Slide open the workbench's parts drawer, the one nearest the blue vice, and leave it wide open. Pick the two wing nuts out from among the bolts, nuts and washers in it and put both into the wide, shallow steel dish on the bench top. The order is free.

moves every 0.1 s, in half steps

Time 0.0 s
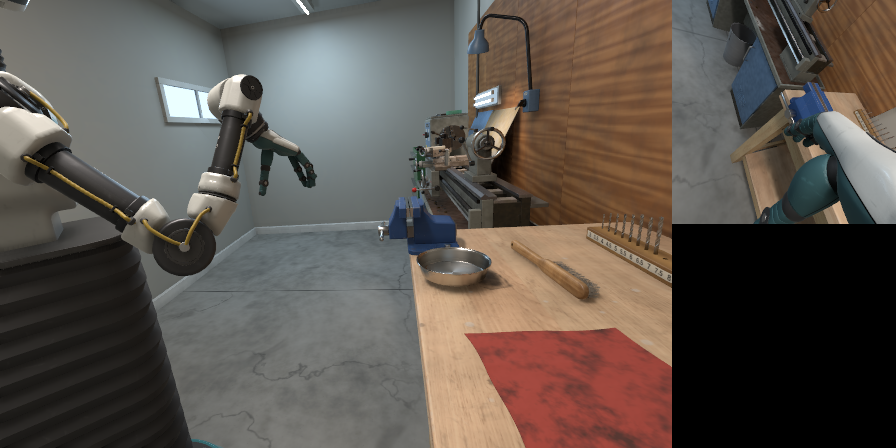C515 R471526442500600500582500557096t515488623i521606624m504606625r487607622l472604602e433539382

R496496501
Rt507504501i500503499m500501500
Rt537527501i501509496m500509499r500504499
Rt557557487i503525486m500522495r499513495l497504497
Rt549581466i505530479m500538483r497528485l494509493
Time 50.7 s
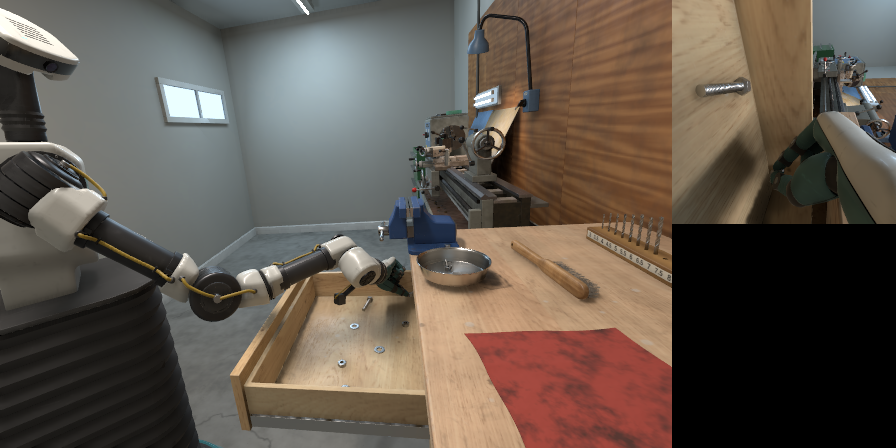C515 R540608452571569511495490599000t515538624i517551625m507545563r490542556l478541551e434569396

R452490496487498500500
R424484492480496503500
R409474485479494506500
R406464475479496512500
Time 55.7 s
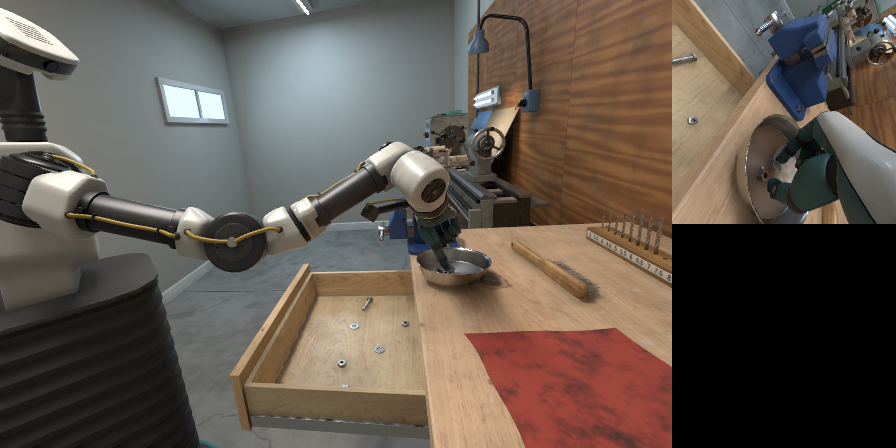C515 R553565404532595499518495598010t515529624i515564626m506544574r490540566l479539560e458537377

R490424502
R484406502i500505500
R470400505t500495500i499506500
R458406507t500495500
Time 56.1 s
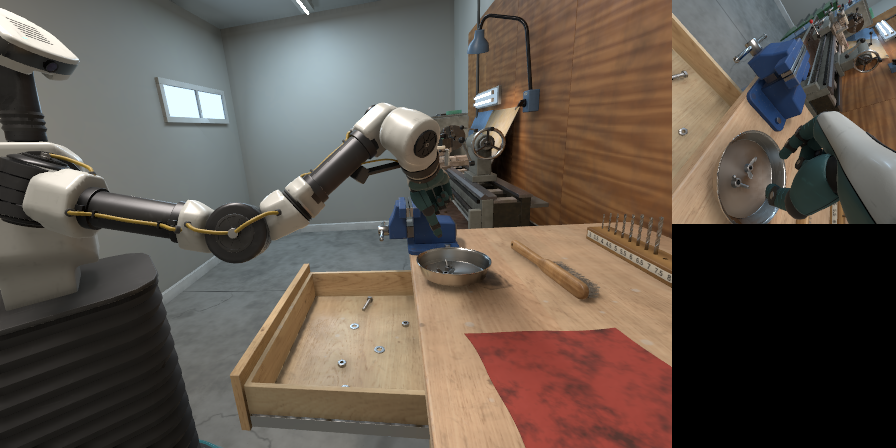C515 R548546405532595499518495598021t515522624i515572626m506544574r490540566l479539560e459534377

R455426506t500493500i499506500
R463448505i500504500
R478474504t500497500
R490490502
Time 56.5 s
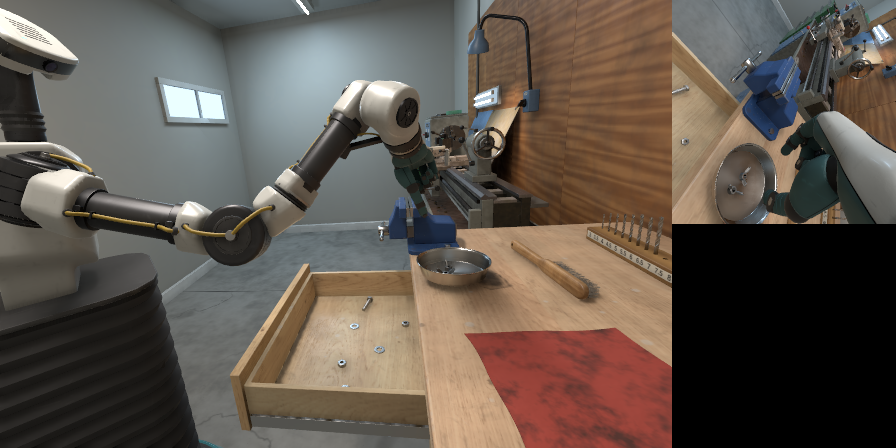C515 R543538406532595499518495598029t515516624i515577626m506544574r490540566l479539560e459534376

hold
R496496501
hold
hold
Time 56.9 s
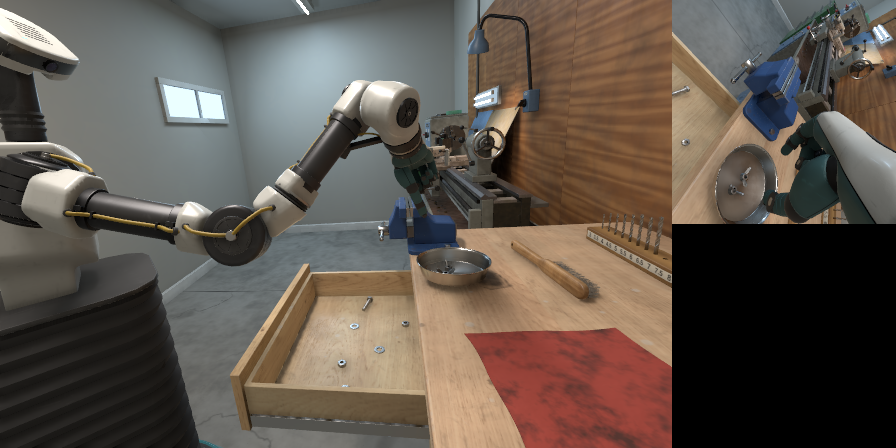C515 R542538406532595499518495598029t515516624i515577626m506544574r490540566l479539560e459534375

hold
hold
hold
hold
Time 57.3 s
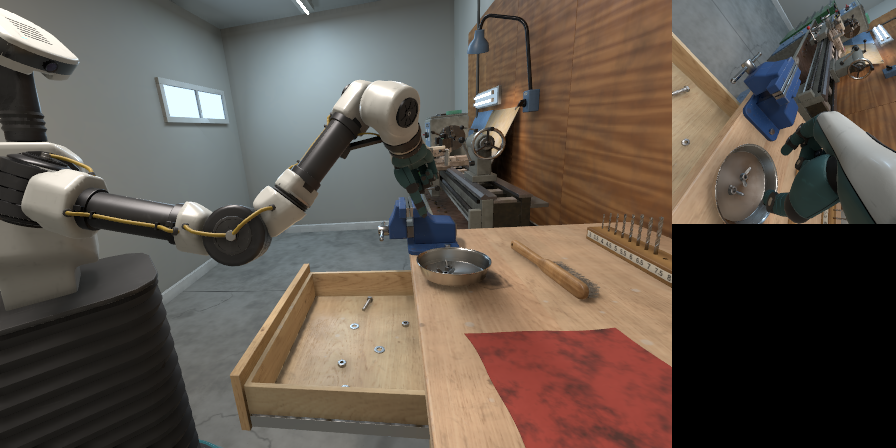C515 R542538406532595499518495598029t515516624i515577626m506544574r490540566l479539560e459534375

done
